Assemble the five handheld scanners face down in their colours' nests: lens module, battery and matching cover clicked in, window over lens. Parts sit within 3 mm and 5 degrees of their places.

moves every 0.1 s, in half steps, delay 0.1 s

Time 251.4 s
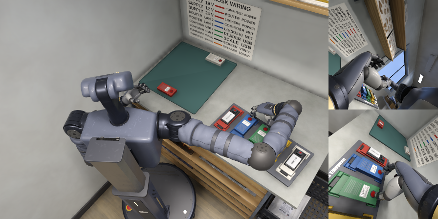C554 R586767417499600500442500582066t514506624i524587625m506588625r490541566l479538559e559700338 L442720432571462441451534420052t515486624i521420625m504420625r488419622l473417609e359792385

R498500623500524498500
R496500625500526500500
R491500626502526500500
R489500626502526498500
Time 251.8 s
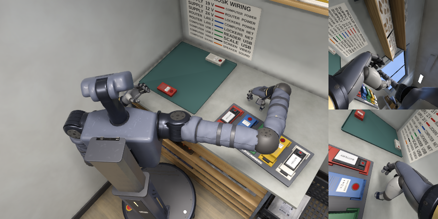C554 R585767441499600499457500590066t514506624i524587625m506588625r490541566l479538559e565703350 L442720432571462441451534420052t515486624i521420625m504420625r488419622l473417609e359792385

R484500623500524498500
R478500622500524498500
R470500621502526498500
R462500620502526498500
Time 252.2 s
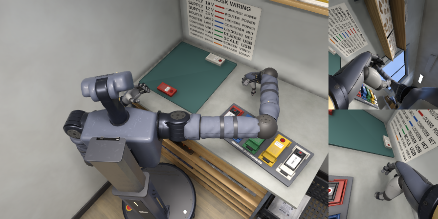C554 R581767468499600499474500597066t514506624i524587625m506588625r490541566l479538559e569709368 L442720432571462441451534420052t515486624i521420625m504420625r488419622l473417609e359792385

R449500614500526498500
R436498606500526498500
R421498595500526498500
R405498581502524498500
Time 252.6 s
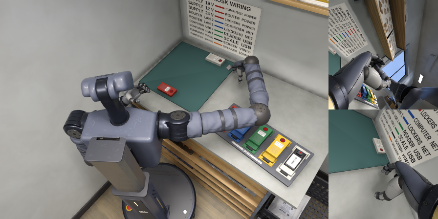C554 R569767492499600499493501600066t514506624i524587625m506588625r490541566l479538559e569716387 L442720432571462441451534420052t515486624i521420625m504420625r488419622l473417609e359792385

R394500561500524498500e485510562
R384498543500526498500e483506558
R379498526500526498500e482508556
R377500514500526500500e480510554
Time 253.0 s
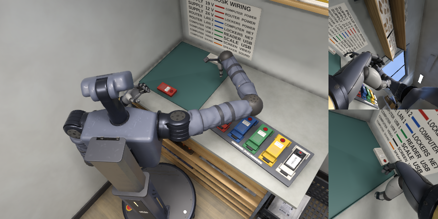C554 R542767505500600499514501599066t514506624i524587625m506588625r490541566l479538559e565719405 L442720432571462441451534420052t515486624i521420625m504420625r488419622l473417609e359792385

R376500504502526500500e475510557
R376500494500526500500
R376500488500524500500
R375500481500524500500
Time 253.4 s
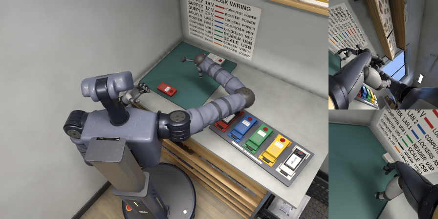C554 R518767505500600500531500595066t514506624i524587625m506588625r490541566l479538559e560721414 L442720432571462441451534420052t515486624i521420625m504420625r488419622l473417609e359792385

R376500478500526500500e446514577
R378500476498526500500e435510581
R379502474498524500500e425516580
R379506470498524500500e414518578
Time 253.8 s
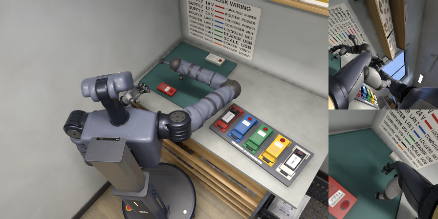C554 R492766500500600500548500588066t514506624i524587625m506588625r490541566l479538559e549725431 L442720432571462441451534420052t515486624i521420625m504420625r488419622l473417609e359792386

R389520471500522500500e413524566
R407536476500520500500e421516553
R430546481498514500500e440500540
R455540489500510500500e462486527
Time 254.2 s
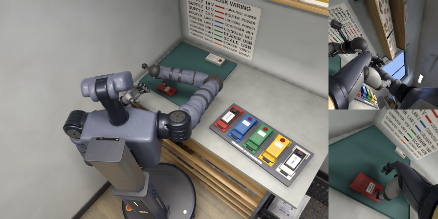C554 R469772494500600500561499579066t514506624i524587625m506588625r490541566l479538559e531729445 L442720432571462441451534420052t515486624i521420625m504420625r488419622l473417609e359792385

R479528493e480490513
R492512497
hold
hold
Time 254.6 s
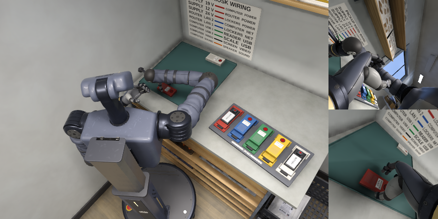C554 R464777493500600501564499577066t514506624i524587625m506588625r490541566l479538559e525727449 L442720432571462441451534420052t515486624i521420625m504420625r488419622l473417609e359792385

hold
R500508500
R502518500
R502524500
R500526500
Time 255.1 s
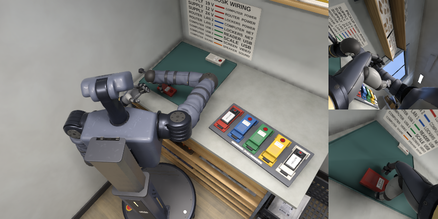C554 R465780493500600500564499577066t514506624i524587625m506588625r490541566l479538559e525728449 L442720432571462441451534420052t515486624i521420625m504420625r488419622l473417609e359792385

R498524500500500502500
R500520500
R502510500
hold
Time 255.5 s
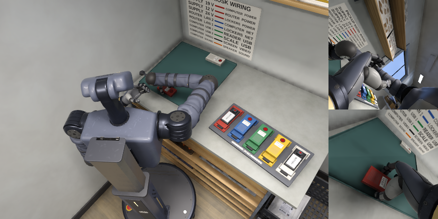C554 R465785493500600500564500577066t514506624i524587625m506588625r490541566l479538559e525731448 L442720432571462441451534420052t515486624i521420625m504420625r488419622l473417609e359792385

hold
Rt501509500i500491500m500492500
Rt501513500i500487500m500488500
R500500500t500513500i500487500m500488500
Rt500507500i499498500m500499500l500501500
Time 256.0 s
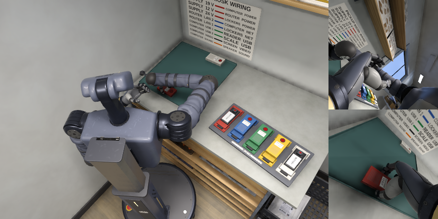C554 R465785493500600500564500577054t515511624i524580625m506581625r490541566l479538559e525731448 L442720432571462441451534420052t515486624i521420625m504420625r488419622l473417609e359792385

Rt502526496i498490499m500492498r500500497l500501498
Rt504543488i498482497m500484495l501500497
Rt504546485i498478495m500480493l501501497
Rt504547484i498474494m500476493r500500497l501501497
Ri498473494
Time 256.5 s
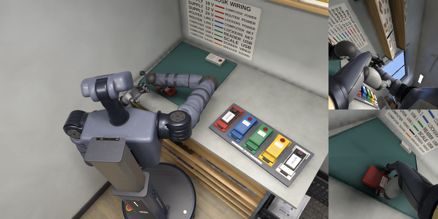C554 R465785493500600500564500577051t515514624i524581625m506581625r490541563l479540556e525731448 L442720432571462441451534420052t515486624i521420625m504420625r488419622l473417609e359792385

Rr500500497l500500498
Rr500500497l500500498
R500490500
R500470500t505547483i497474494r500501497l500501498
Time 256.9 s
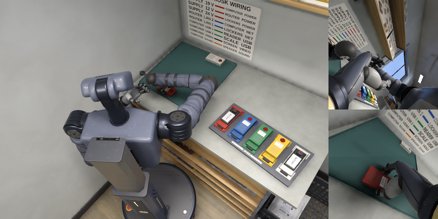C554 R465784493499600500564500577051t515514625i525580625m507581625r490541559l479540553e525731448 L442720432571462441451534420052t515486624i521420625m504420625r488419622l473417609e359792385

R508446503500498500500e510466503
R519426507500494500500
R541430512500488500500r499501498l500501499
R564450520500482500500
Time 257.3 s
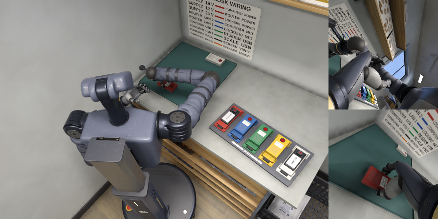C554 R467772494499600500561500579051t515514625i524580625m507581625r490542557l479541552e528725448 L442720432571462441451534420052t515486624i521420625m504420625r488419622l473417609e359792386

R587472527498474500500
R606488532498468500500t506545484i497475495m498477493r500501499
R617496531500466500500e589482418
R619500528502466500500e579482415
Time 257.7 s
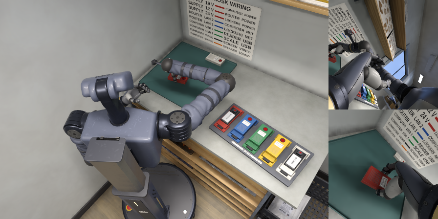C554 R491767501500600499541501591051t516514625i523581625m505581625r490543556l478542551e548719433 L442720432571462441451534420052t515486624i521420625m504420625r488419622l473417609e359792386

R620500522502464500500
R621500514502464500500t504546484i499473494
R621500502500466500500
R621500490500466500500
